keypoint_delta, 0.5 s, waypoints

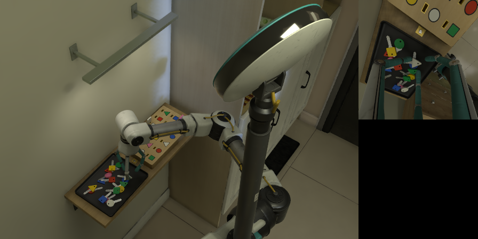R -164 1473 1025, -2 100 -6, 83 -1 -56, 44, tips 0 -28 200, 25 14 199, -25 14 199. Base. Camera 1514, 2 74 67, 100 -3 0

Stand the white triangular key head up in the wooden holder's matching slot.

R501503500502500497494500502i500500500m500500500 B500500500
